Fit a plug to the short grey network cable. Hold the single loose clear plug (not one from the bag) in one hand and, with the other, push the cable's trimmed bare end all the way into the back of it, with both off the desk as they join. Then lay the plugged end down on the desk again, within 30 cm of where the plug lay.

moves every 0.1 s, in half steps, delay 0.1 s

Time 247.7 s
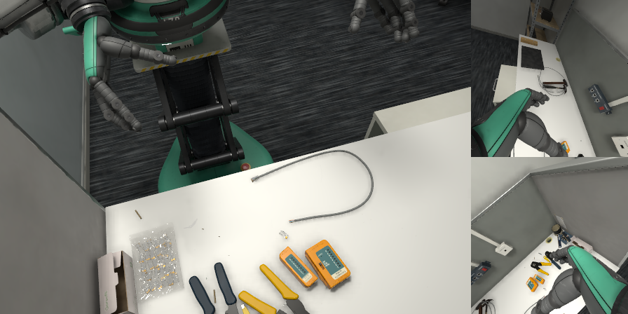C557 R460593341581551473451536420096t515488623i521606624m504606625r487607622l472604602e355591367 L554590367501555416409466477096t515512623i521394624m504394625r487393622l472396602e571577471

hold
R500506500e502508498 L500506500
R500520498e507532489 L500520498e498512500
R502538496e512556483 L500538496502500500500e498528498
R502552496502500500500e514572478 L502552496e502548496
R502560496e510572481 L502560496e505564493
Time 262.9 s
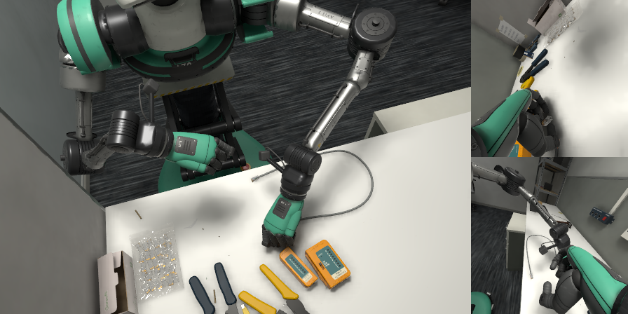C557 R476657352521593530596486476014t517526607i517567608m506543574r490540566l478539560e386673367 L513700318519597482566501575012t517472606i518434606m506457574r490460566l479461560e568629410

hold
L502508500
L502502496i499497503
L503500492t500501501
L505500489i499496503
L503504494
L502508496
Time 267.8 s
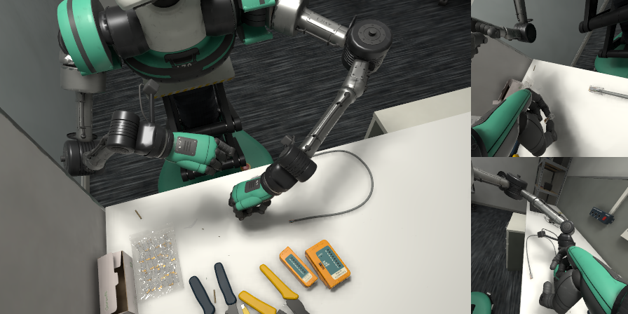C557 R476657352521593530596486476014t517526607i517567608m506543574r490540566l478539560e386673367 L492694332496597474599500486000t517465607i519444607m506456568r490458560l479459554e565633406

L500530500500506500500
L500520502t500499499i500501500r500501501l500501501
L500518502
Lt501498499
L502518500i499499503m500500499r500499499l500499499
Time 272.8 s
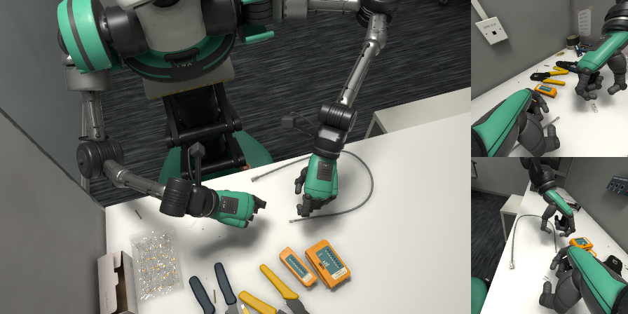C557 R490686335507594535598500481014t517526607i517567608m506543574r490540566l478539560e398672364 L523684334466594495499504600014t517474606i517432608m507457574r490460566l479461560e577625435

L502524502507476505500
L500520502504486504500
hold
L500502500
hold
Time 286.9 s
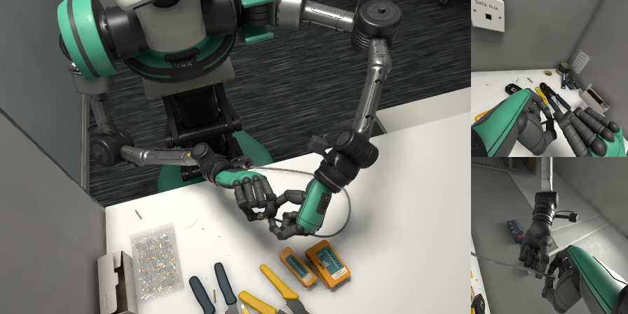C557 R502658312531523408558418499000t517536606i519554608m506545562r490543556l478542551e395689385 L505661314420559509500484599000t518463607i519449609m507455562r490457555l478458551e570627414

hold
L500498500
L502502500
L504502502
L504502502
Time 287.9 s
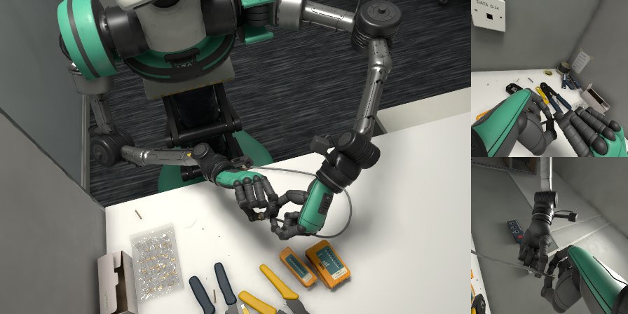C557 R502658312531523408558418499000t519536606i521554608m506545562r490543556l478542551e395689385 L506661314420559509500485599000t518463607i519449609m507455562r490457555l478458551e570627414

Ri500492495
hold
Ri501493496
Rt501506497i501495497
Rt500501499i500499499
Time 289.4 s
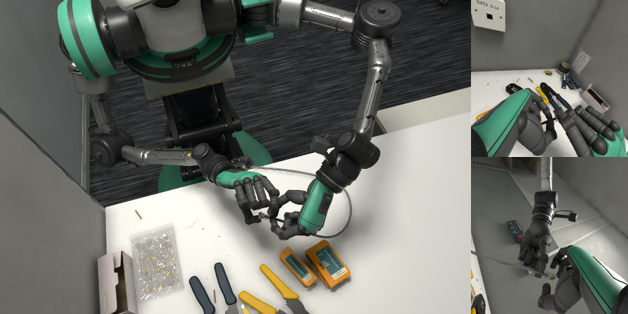C557 R502658312531523408558418499019t517523607i517570608m506544570r490540561l478540555e395689385 L506661314420559509500485599000t518463607i519449609m507455562r490457555l478458551e570627414

R499498506m500499503l500500502
R494494521r500500502
R485490534m500500501r500500501
R476482537l500500501
R461474528 L498504502500500498500
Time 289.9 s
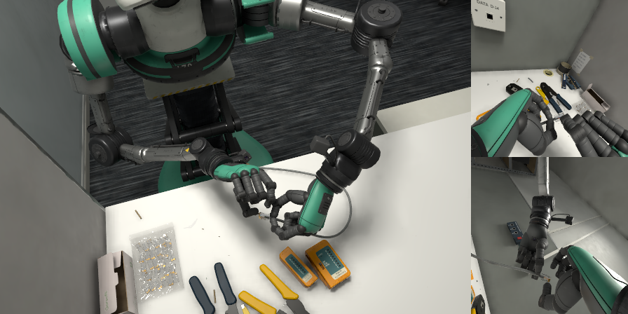C557 R501657317531523408558418499017t517524606i517570607m506543574r490540566l478540558e394689386 L506661314420559509500485599000t518463607i519449609m507455562r490457555l478458551e570627414

R437462509e441486490 L494514505497500490500e500488500
R416456487l501499501e421474480 L491530507496500482500
R408452471e415466475 L485544510493498475500
R408454466e415460479 L479560514493498469500
R410454463 L480564516492498465500
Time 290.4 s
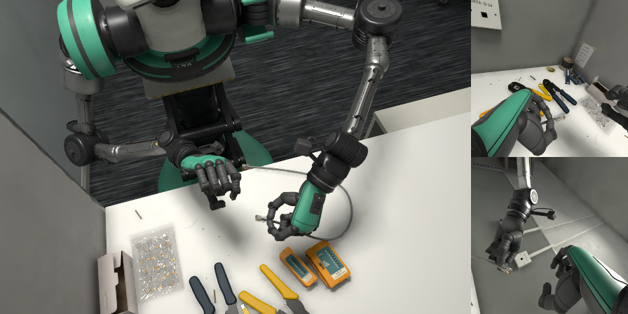C557 R483647315531523408558418499017t517524606i517570607m506543574r490540566l479539560e378685384 L504669315428569506497488599000t518463607i519449609m507455562r490457555l478458551e570625414

R414456465 L478564518492500465500
R431464471 L478564522492498465500
R452474479 L478564522492498465500
R477486490 L478564522490498465500t501490494i502510493m500500501
R492496497 L482564518491500469500t501491495i502509494
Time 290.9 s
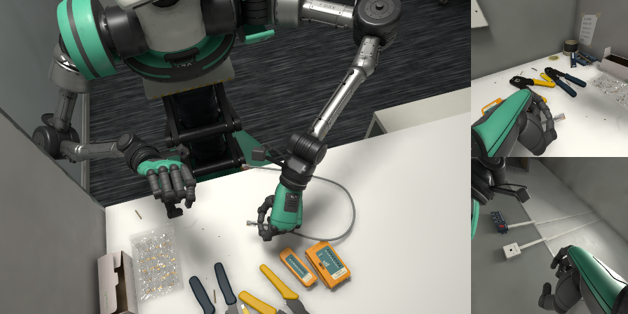C557 R465638308531523408557418499017t517524606i517570607m506543574r490540566l479539560e361675381 L499686320452588500494496600000t518463607i519449609m507455562r490457555l478458551e569621412

L487558513i502510493
L495548507i502509493e493516487
L498536502
L500522500500500498500
L502512500i502509494
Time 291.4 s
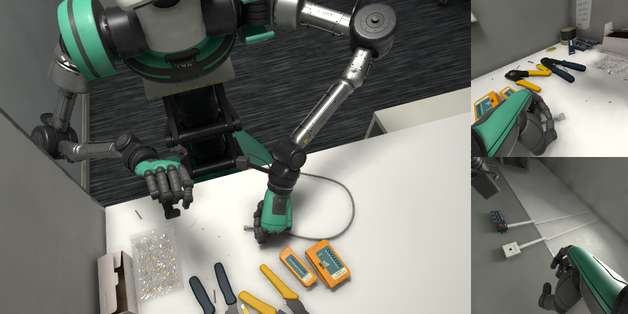C557 R465638308531523408557418499017t517524606i517570607m506543574r490540566l479539560e360675381 L497699322462593498494500600000t518463607i519449609m507455563r490457556l478458551e567625408

hold
hold
L500502500t501489494i502511492
Lt501487493i503513491
Lt501485491i503514489
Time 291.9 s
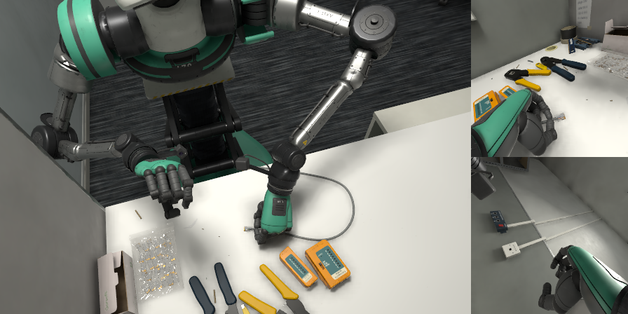C557 R465638308531523408557418499017t517524606i517570607m506543574r490540566l479539560e360675381 L497700322463593498493500600000t518463607i520449609m507455563r490457555l478458551e567625408

Lt501487492i502512490r500500501l500501501
Lt501495497i501502496m500500503r500501502l501502502
Lt500506499i499489499m500502508r500501505l501501505
Lt499509500i498484499m500501507r500502505l501502507
Lt499512502i497483500m500500506r500501504l501501506
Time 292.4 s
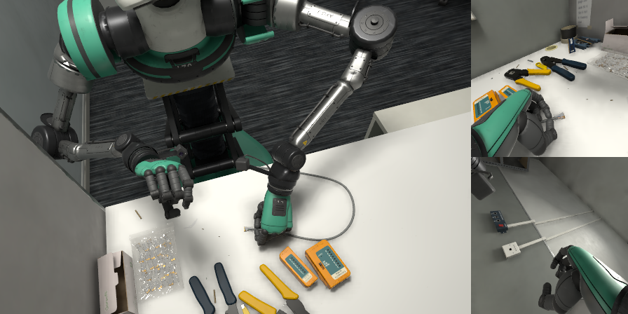C557 R465638308531523408557418499017t517524606i517570607m506543574r490540566l479539560e360675381 L497700322463593498493500600000t518464605i519444607m507457568r490458559l478459554e567625408

Lt499510503i498488501m500500505
Lt499508501i499495500r500500502l500500502
Li500500501r500500502
L500494502i500502500r500500502
L500480502i500501500r500501503
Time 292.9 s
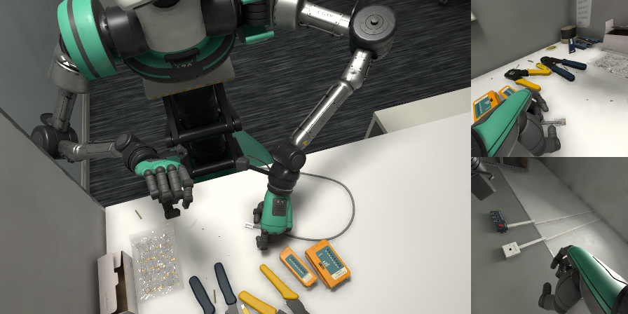C557 R465638308531523408557418499017t517524606i517570607m506543574r490540566l479539560e360675381 L497700322463593498493500600017t517476606i517431607m507457574r490459563l478461559e567625407

L500466500t500494498i501504498m500500498r500501501l501500499
L500456498t501488497i501508497m500500497r500500498l501500497
L504446504t500498500i500500501m499500500r500500501l501500500
L517432510t500499500i500502500m499500500r500500501
L534426520t500505502i499496502m500500502l500500502e523466548
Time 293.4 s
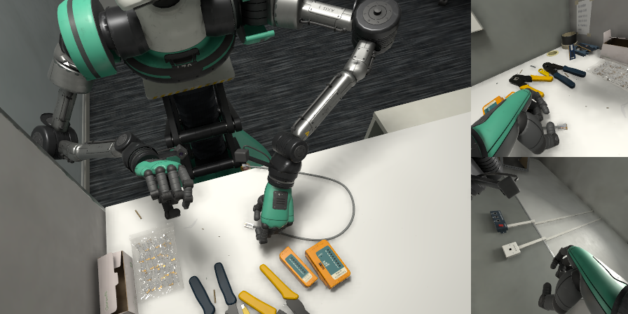C557 R465638308531523408557418499017t517524606i517570607m506543574r490540566l479539560e360675381 L498690322463593498493500600009t517470605i518435607m506457573r490460564l479461558e568622409

L550432533t500502501r500500501e527472562
L561442540e528484571
L567448543e527492580
L562454538e522498574
L550462531
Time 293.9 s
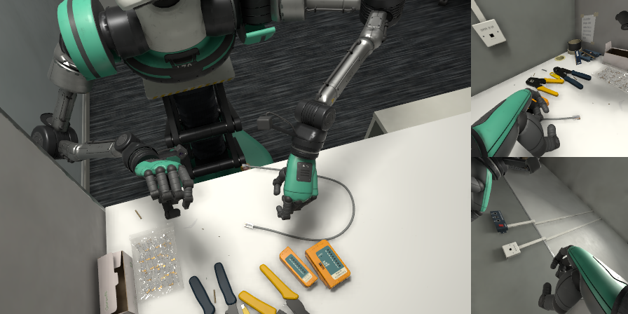C557 R465638308531523408558418499017t517524606i517570607m506543574r490540566l479539560e360675381 L512674331463593497493500600014t517473607i517433608m506457574r490460566l479461559e574617425

L531478523
L515486508
hold
L500500500
hold
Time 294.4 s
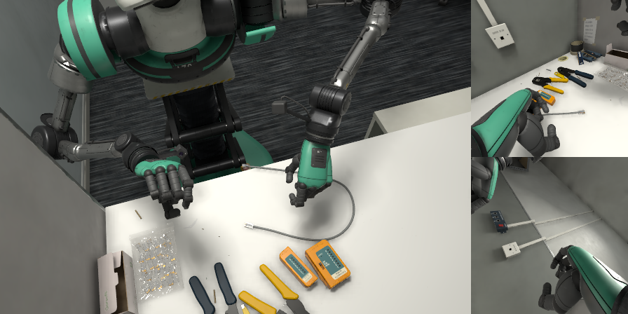C557 R465638308531523408557418499017t517524606i517570607m506543574r490540566l479539560e360675381 L517670335463593498493500600014t517473607i517433608m506457574r490460566l479461559e576617434

hold
hold
hold
hold
hold
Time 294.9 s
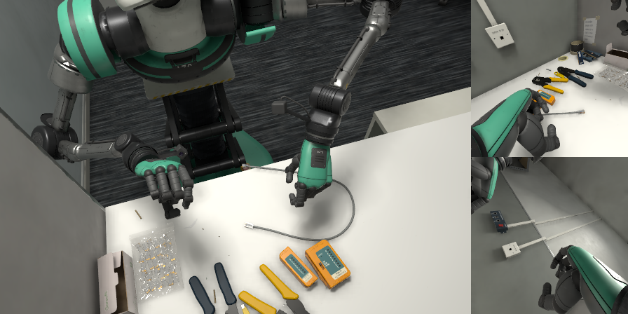C557 R465638308531523408557418499017t517524606i517570607m506543574r490540566l479539560e360675381 L517670335463593498493500600014t517473607i517433608m506457574r490460566l479461559e576617434

hold
hold
hold
hold
hold
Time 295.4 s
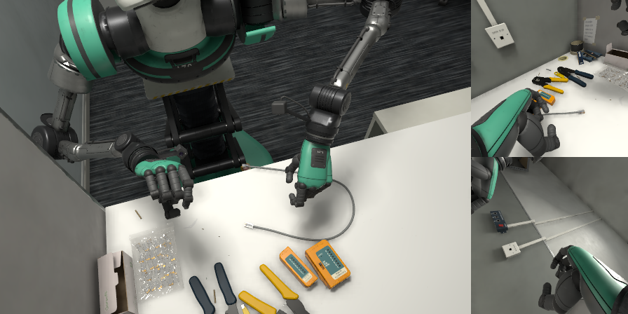C557 R465638308531523408557418499017t517524606i517570607m506543574r490540566l479539560e360675381 L517670335463593498493500600014t517473607i517433608m506457574r490460566l479461559e576617434

done
